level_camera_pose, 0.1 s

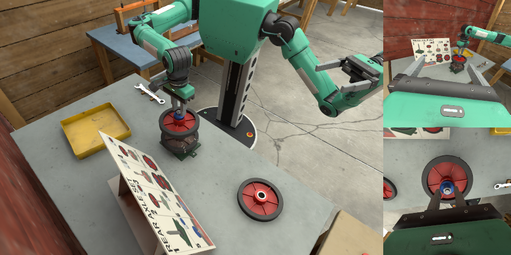R -38 557 608, 0 100 0, -72 0 69, 34. L 415 363 545, -97 15 -17, -16 8 98, 110. Base. Camera 764, 1 73 68, 100 -2 0
R491639402500600500428500569034 L604591386403515483484508598110 B500500500

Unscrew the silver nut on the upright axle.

R491641402 L604591386403515482484508598110
